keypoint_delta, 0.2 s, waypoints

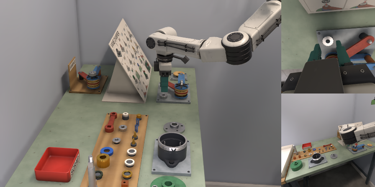R 101 680 1474, 0 100 0, -2 0 100, 41. Base. Camera 1603, 0 44 90, 100 0 0

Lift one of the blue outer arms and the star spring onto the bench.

R506453503491501501507501500
